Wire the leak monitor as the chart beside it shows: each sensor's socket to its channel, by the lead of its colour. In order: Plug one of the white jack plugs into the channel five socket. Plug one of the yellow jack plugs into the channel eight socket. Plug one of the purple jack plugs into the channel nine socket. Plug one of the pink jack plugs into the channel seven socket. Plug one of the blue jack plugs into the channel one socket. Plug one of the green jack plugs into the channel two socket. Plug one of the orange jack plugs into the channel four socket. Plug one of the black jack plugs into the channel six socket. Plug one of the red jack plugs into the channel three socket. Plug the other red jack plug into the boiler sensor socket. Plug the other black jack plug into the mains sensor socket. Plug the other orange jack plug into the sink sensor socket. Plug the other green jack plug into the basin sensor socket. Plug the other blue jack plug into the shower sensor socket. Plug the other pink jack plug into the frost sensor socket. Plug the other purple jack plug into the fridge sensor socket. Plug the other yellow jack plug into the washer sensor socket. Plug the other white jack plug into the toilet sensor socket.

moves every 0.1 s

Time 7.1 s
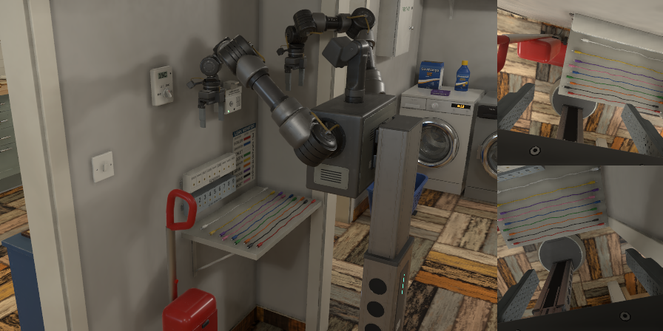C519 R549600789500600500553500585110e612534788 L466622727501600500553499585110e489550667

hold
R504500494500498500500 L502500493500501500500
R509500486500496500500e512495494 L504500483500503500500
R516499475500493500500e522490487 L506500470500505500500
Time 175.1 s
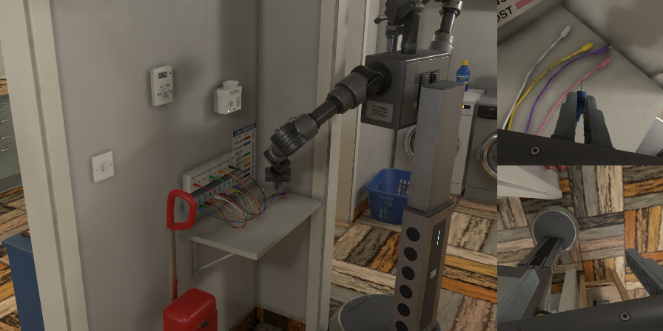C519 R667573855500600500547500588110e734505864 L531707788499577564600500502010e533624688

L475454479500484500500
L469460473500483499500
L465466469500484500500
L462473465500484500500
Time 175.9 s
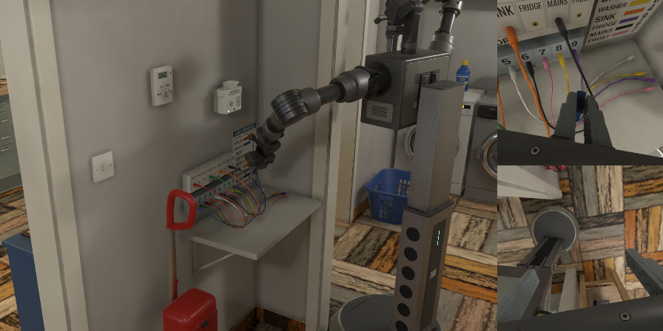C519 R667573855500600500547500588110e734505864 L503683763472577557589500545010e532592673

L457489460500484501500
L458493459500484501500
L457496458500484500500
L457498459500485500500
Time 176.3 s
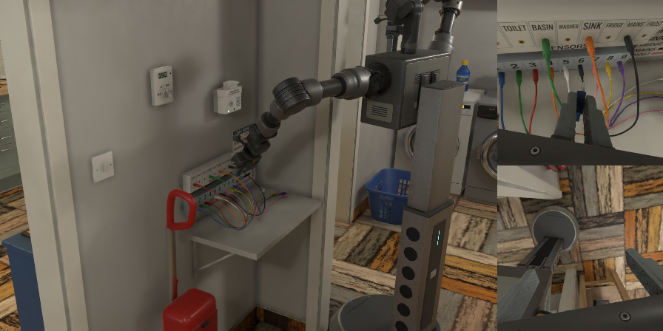C519 R667573855500600500547500588110e734505864 L485679748460577550577500563010e533583671

L456500460500484500500
L454506469500483500500
L453511480499483500500
L459513494499486500500
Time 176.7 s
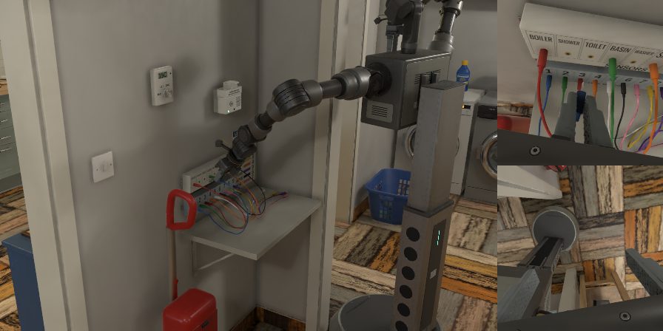C519 R667573855500600500547500588110e734505864 L466681735450577540561499579010e533586672

L469513504499489500500
L484508507
L495503504500498501500
hold
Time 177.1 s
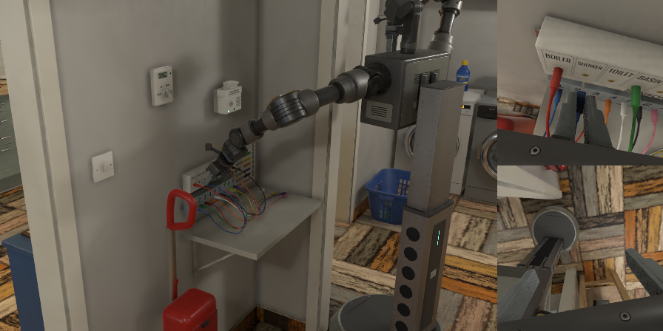C519 R667573856500600500547500588110e734505864 L457685736446577534553500585010e532596675

hold
hold
hold
hold
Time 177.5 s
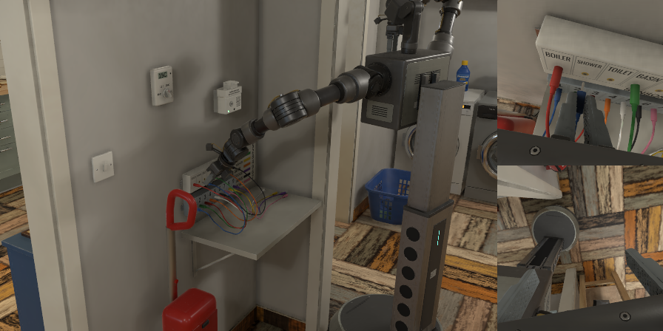C519 R667573855500600500547500588110e734505864 L458685736446577534553500585010e532596675

hold
hold
hold
hold
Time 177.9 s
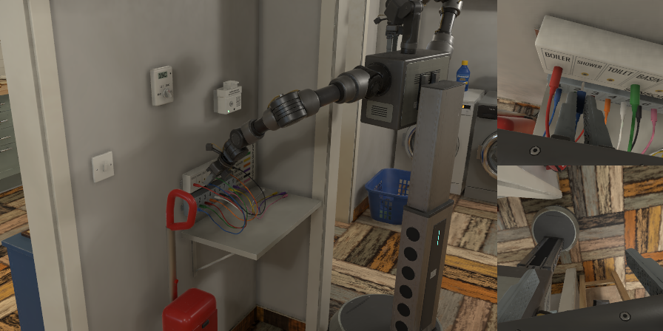C519 R667573855500600500547500588110e734505864 L458685736446577534553500585010e532596675

L498499502
L495499503
L493500504
L493500504
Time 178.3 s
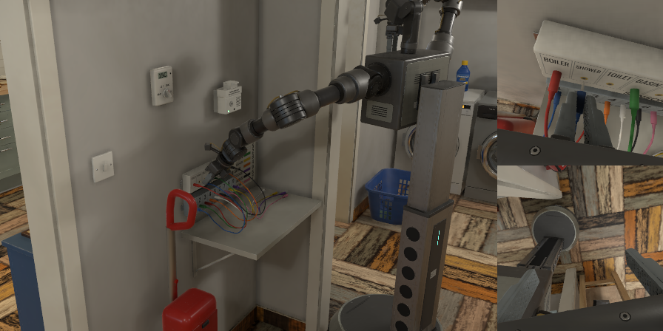C519 R667573855500600500547500588110e734505864 L456684737446577534553500585010e531597676

L492500506
L491499506
L489498507
L489498507
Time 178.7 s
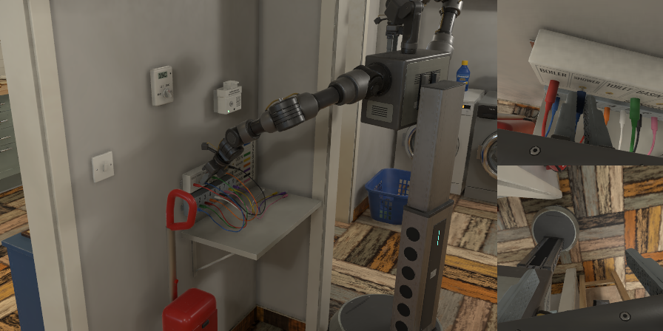C519 R667573855500600500547500588110e734505864 L453685739446577534553500585010e530600678

L490498506
L489499506
L490499506501499502500
hold
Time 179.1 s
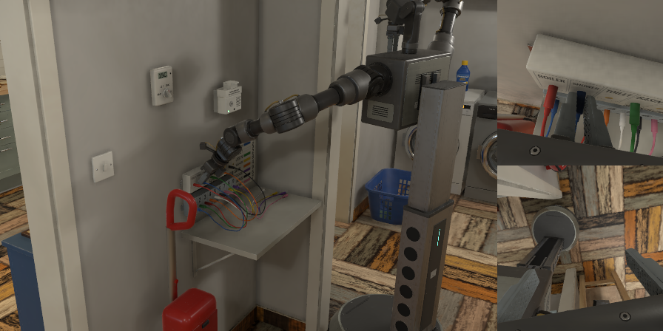C519 R668572855500600500547500588110e734505864 L452685740447578533553500585010e530602679

L496498503
L500498501
L502498499
L503498498
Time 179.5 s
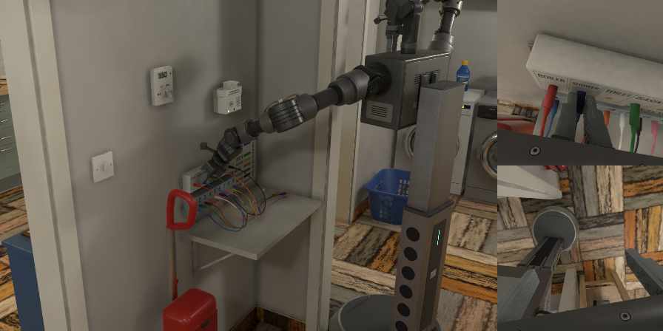C519 R667573855500600500547500588110e734505864 L452685740446577533552500585010e530601679

hold
hold
L503498499
R501500500
